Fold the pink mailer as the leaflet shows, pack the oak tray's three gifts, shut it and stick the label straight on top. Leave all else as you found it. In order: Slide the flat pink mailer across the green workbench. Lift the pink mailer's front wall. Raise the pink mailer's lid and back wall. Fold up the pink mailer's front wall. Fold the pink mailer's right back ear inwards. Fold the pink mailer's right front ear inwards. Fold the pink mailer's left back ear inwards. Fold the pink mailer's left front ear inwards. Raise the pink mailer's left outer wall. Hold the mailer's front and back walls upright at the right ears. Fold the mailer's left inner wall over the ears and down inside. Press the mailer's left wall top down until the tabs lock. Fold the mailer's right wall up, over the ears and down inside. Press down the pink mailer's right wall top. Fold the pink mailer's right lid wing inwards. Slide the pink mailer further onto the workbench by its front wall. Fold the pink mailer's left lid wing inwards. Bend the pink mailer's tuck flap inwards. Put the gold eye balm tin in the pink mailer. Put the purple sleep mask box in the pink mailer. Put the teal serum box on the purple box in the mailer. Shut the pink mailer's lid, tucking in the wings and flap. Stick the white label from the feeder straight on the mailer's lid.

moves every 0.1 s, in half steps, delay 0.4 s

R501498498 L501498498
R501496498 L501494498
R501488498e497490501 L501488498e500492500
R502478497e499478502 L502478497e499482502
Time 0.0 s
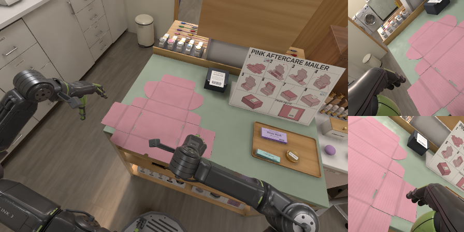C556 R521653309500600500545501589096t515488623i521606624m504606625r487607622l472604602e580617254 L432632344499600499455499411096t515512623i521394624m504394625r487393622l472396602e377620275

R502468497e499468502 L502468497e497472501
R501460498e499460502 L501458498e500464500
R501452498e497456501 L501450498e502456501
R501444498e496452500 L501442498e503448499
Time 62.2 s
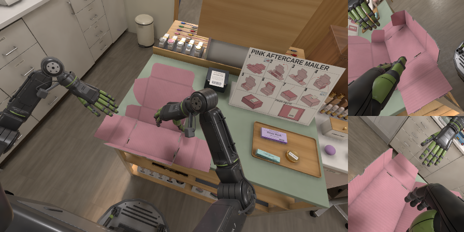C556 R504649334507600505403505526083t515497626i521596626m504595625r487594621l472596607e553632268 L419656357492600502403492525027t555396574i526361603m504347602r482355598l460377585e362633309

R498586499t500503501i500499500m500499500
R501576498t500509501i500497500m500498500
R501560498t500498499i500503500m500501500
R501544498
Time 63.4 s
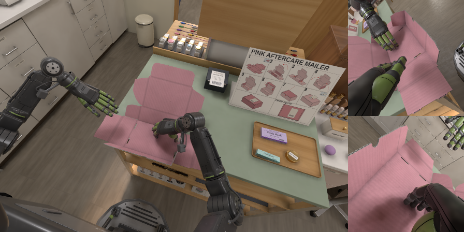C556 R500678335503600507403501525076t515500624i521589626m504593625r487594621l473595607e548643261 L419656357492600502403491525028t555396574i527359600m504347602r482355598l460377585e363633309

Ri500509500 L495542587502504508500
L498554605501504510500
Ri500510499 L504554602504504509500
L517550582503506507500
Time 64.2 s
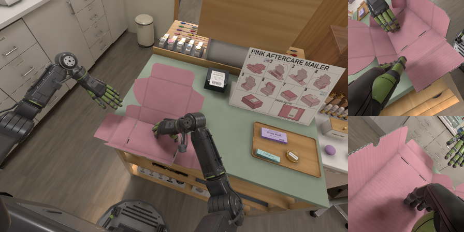C556 R501678335502600507403501525076t515500624i521591626m504593625r487594621l473595607e548643261 L419667379485599504405485527029t555396574i527359600m504347602r482355598l460377585e380627321

Ri499511499 L531500477503502502500i500495493
L509480459503498507500
L499466442504496509500i501494492
L497462430502490508500i501495493
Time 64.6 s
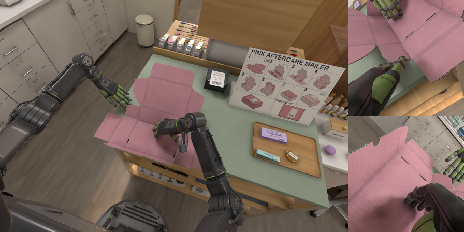C556 R501678335502600507403501525078t515500624i521594625m504593625r487594621l473595607e548643261 L429675385485599505406484531027t555396574i526362603m504347602r482355598l460377585e390626324

Ri500507498m501500500 L505464421501484506500i501495493
Ri500506498 L519468417501476503500i501496493
L532472416499468502500i502496493
Ri500505499 L546482420498458499500i502496493
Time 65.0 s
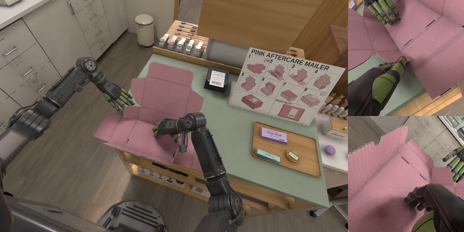C556 R501678335502600507403500525079t515500624i521595626m504594625r487594621l473595607e549643261 L431671375479597507407477528028t555396574i526359600m504347602r482355598l460377585e381632319

L560490427497452498500i501499498
L572504442497452498500i500500499m502498498
Ri500505500 L574514457498456499500i500501500
Ri500504500 L551514475500472500500i500501500
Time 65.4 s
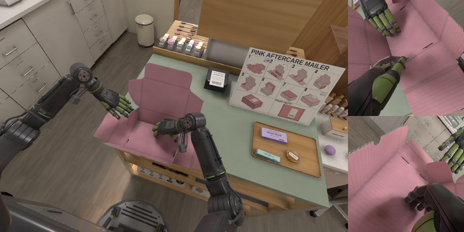C556 R501678335502600507403501525078t515500624i521595625m504593625r487594621l473595607e548643261 L435665357475597503404474508029t555396574i527357598m503348603r482355598l460377585e375638312

L518506490500488500500
L500500500i500496495m500499499
Ri500503500
Ri500503500
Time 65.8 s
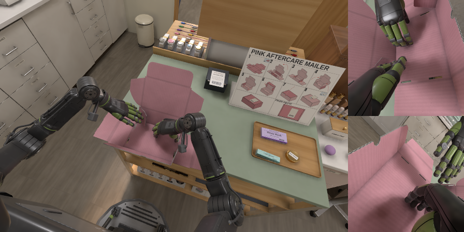C556 R501678335502600507403501525079t515500624i521595625m504593625r487594621l473595607e548643261 L450666345476597494406475476028t555396574i527360601m505347602r482355598l460377585e382644309

Ri500503500m500501501
Ri500503500
Ri500502500 L498500503
Rm500501500
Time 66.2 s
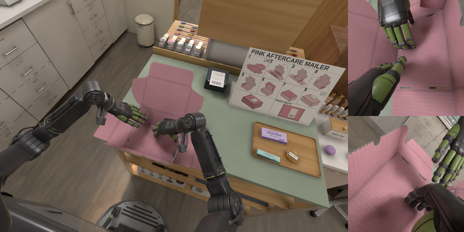C556 R501678335502600507403500525078t515500624i521595625m504593625r487594621l473595607e548643261 L451666345476597494407475474028t555396574i526360601m505346602r482355598l460377585e382644309

L496500502m499500500
hold
hold
Ri501502500m500502500 L492502497500502500500
Ri501501500 L451506483500510500500
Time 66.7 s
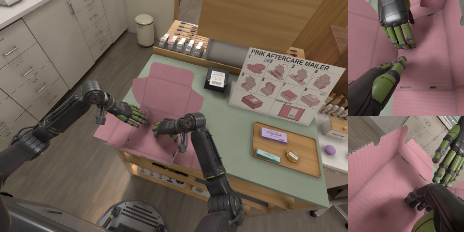C556 R501678335502600507403500525078t515500624i521594625m504593625r487594621l473595607e548643261 L451666345476597494407475474029t555396574i526359601m505346601r482355598l460377585e382644309

L406512469499518497500m499501500
Rm499501500 L380512465502516494500
L376510464501510491500m501500500
L386508459501500491500m501500500
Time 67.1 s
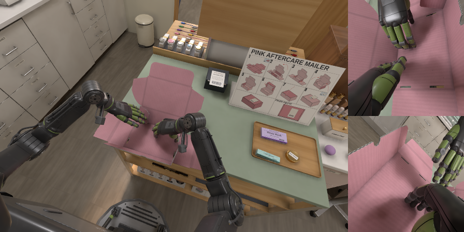C556 R501678335502600507403500525078t515500624i521595625m504593625r487594621l473595607e548643261 L449667345476597494406475475029t555396574i526359601m504346601r482355598l460377585e378644307

Ri500501500m500499500 L398510455502490489500
L417510448500486488500e400446404
L435510442499484490500e426456404
L449510439499484490500e462496391
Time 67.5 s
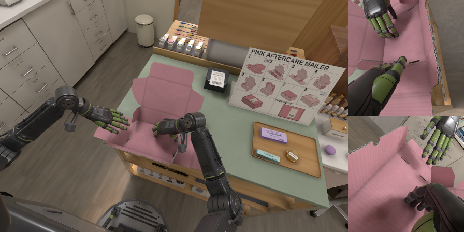C556 R500678335502600507403500525078t515500624i521593625m504594625r487594621l473595607e548643261 L425669337481598498403481484028t555396574i526359600m504347601r482355598l460377585e352640292

Ri501502500 L460514425493482489500e489526375
L475520401487476487500e505528361
L498522397483474489500e506510378
L527522413485478493500e508504415
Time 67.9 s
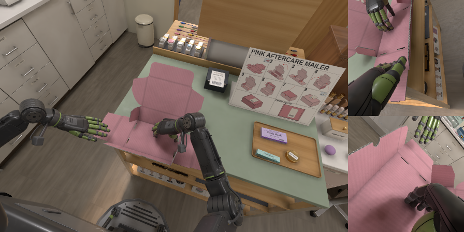C556 R500678335502600507403501525078t515500624i520593625m504594625r487594621l473595607e548643261 L408671326490599497404489474028t555396574i526359600m505347602r482355598l460377585e336633270

L549520441489486495500
Ri502502501m501499500 L564518470494492498500
L561508496497496501500
L550496518498498503500
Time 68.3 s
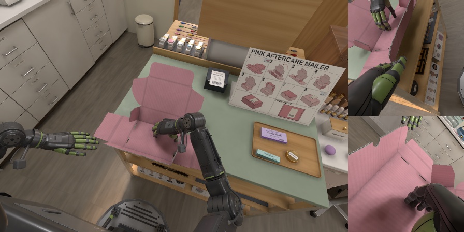C556 R500678335503600507403501525078t515500624i520593625m504594625r487594621l473595607e548643261 L406675306500599489409496459028t555396574i526359600m505347602r482355598l460377585e337637245

L535486539497500505500
Ri502501500 L518476561495506508500
L511468576491512511500r500500499e526508620
L516466583488518511500e539504629
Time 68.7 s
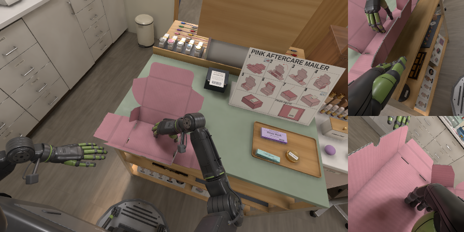C556 R500678335503600507403501525078t515500624i521593626m504593625r487594621l473595607e548643261 L418677300502599485411495454028t555396574i526359600m505347602r482355598l460377585e342643250

L527466581486524510500e556502632
L542468576485532512500m499500501e573498631
L554474560486540510500i500501500m498499500
L563480542489546507500m498498498r500500501e580482602
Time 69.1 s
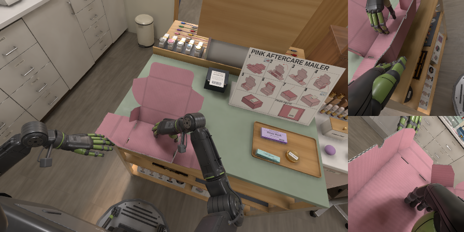C556 R500678335503600507403501525078t515500624i521593626m505593625r487594621l473595607e548643261 L422672313493598480410486460028t555396574i526359600m505348602r483356598l460377585e348645275

L563490521492548505500i501497497m499497496e561472583
L561500501496546502500i501493491m500498498e545468564
L545504493500534500500i502493491m501499499e529476540
Ri500501500 L520502494i502496493e512490515
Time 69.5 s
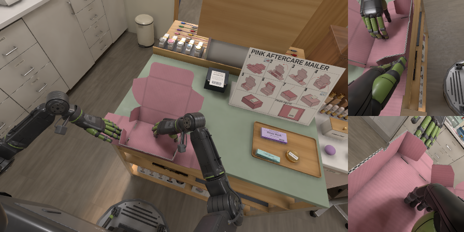C556 R500678336502600507403501525077t515500624i522593626m505593625r487594621l473595607e548643261 L430667327479594473404475487026t555396574i526362603m504348604r482355597l460377585e365644300

Ri500501500 Li502496494
Li502496494
Li501497494
L495500504i501497494
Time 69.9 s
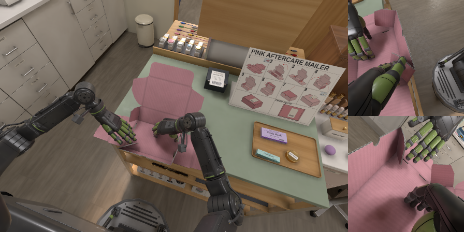C556 R501678336502600507403500525078t515500624i522594625m505593625r487594621l473595607e548643261 L441667328470593478405473515029t555396574i526358600m504346602r482355598l460377585e372639310

L470506533507500493500i501498494
L436512564514498485500i501497493
Rm499500500 L407516562519498477500
L393514542525496471500i500500501
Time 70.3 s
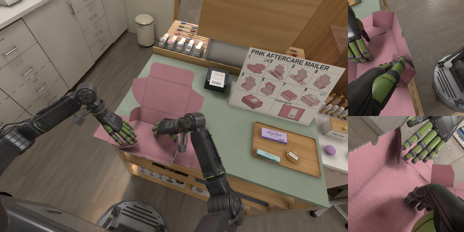C556 R500678335502600507403500525078t515500624i521594625m505593625r487594621l473595607e548643261 L440667328470593478405473515030t555396574i527357598m504346602r482355598l460377585e371639309

L399502510523488474500i499502505
Ri500500501 L414492483518482478500e392446413
Ri500501500 L431486471513480482500e401428417
L453482466507478488500
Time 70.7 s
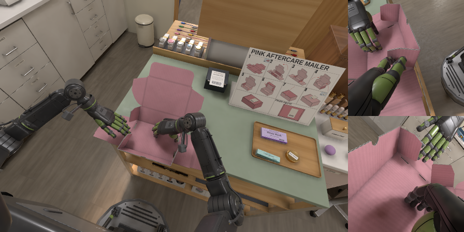C556 R500678335502600507403500525078t515500624i521594625m504593625r487594621l473595607e548643261 L427670339483598488402484511031t555396574i528354591m505346602r482355598l460377585e354635300

L470482465502478494500
L478484467500480496500e463452450
L480484468500482496500e476482445
L479484466499482494500e489520431
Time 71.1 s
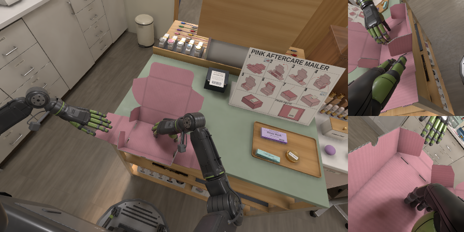C556 R500678335502600507403501525077t515500624i521593625m504593625r487594621l473595607e548643261 L410668336499600500400499497030t555396574i527356596m505346602r482355598l460377585e334621283

L479486473499484497500e498532440
hold
Ri501502501 L498498499
hold
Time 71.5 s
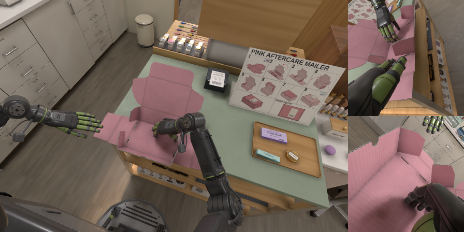C556 R500678335502600507403501525078t515500624i521593625m504593625r487594621l473595607e548643261 L405664329504600502402504482030t555396574i527356596m505346602r482355598l460377585e328617271

Ri502502501
hold
hold
L502500501
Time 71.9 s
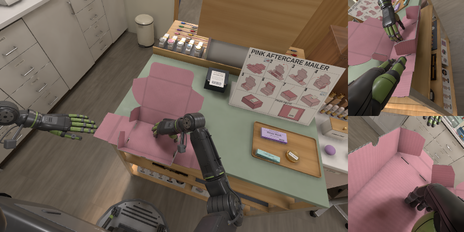C556 R500678335503600507403501525077t515500624i520593625m504593625r487594621l473595607e548643261 L403663326504600502403505477030t555396574i527356596m505346602r482355598l460377585e328619267

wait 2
Ri502502499 L502500501t503502501i500502503m500501501
Lt519518512i498510511m500507507r500502502l500500501
Lt521547530i496521519m500519515r502509509l502503504
Ri501502500 Lt499575543i495529521m499532519r503519515l505506507
Lt456588538i496527516m499530513r504524516l509511512
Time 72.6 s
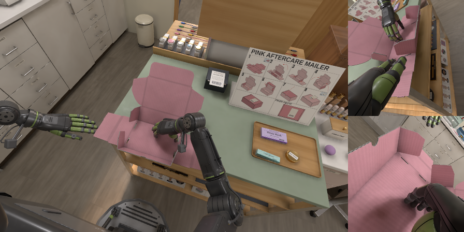C556 R500678335502600507403501525078t515500624i521593626m504593625r487594621l473595607e548643261 L403663326504600502403504477030t556397574i527356597m505347602r482355598l460377585e328619267

Lt447568520m500523508r503526514l509513512
Rm501500500 Lt456538503m500515503r502518508
Lt479518497r501511504l502504504
Ri501502501 Lt490508498l501503502
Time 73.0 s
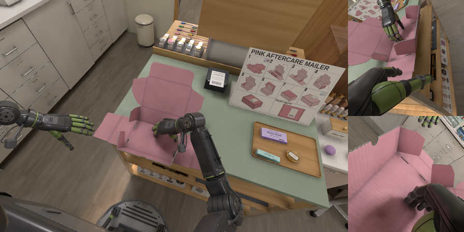C556 R500678335503600507403501525078t515500624i521593625m503593625r487594621l473595607e548643261 L403663326504600502403504477074t561471620i521386621m504379622r485374613l465384592e328619267

hold
L504502498500498496500t498490501i500509502m500507500r500506500l502506504
R502528497 L509514486508494476500t500485501i500516501m500513500r500512500l501510505
R502532497 L512528477516490456500t500492501i500513501m500513500r500512500
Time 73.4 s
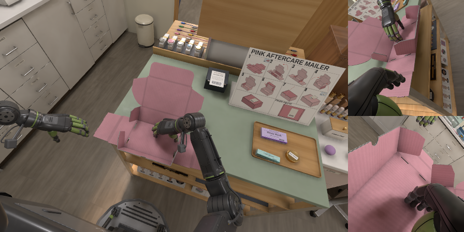C556 R500678335503600507403501525078t515500624i521593625m504593625r487594621l473595607e548643261 L403663326504600502403504477096t517511623i521394624m504393625r487393621l471393601e328619267

L514534471521488445500t500495500i500504500m500506500r500505500l500505503
R502532494 L518536471521486445500i500501500m500500501r500504500l500504502
L523538474521486445500t500492500i500503500m500500501r500503500
L527538477522488446500t500499500i501500500
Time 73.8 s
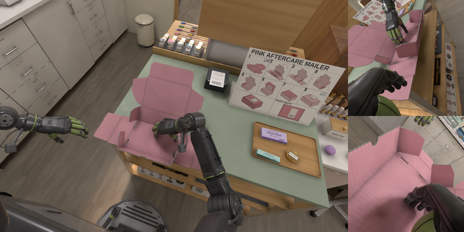C556 R500678336502600507403500525078t515500624i522593626m504593625r487594621l473595607e548643261 L405666324521597508406522474078t515499624i521408625m504405625r487404621l472403606e332630254

L530536479522488446500t500494500i500502500m500503499
L532536480520488446500t500502500i500499500
Ri501502499 L533542481518490450500m500502500e598544472
L533550485516492456500i500499500e565530494
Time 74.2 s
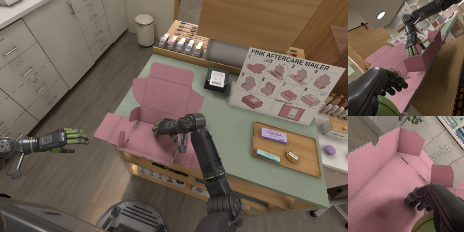C556 R500678335502600508403500525078t515500624i521593626m504593625r487594621l473595607e548644261 L411672318557578526427563473071t515495624i521410625m504407626r488408621l472407608e351647230

L529566492511494471500e528520515
L522580499506496487500t500501500e518520528
Ri502502501 L524576510502500497500e523524535
Rm499501500 L532564520e527524540
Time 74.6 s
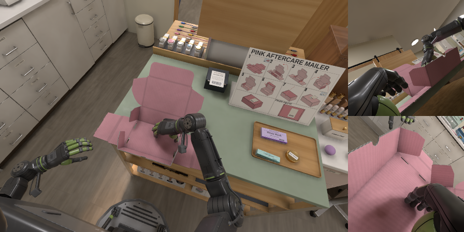C556 R500678335502600508403500525078t515500624i521594625m504593625r487594621l473595607e548643261 L419680314578547541458588479072t515496624i521409625m504409625r488409621l472407608e372657223

Ri502502501m499501501 L541542533e527522540
L546520543e525518539
L552506549e525518539
L552502549e524516537
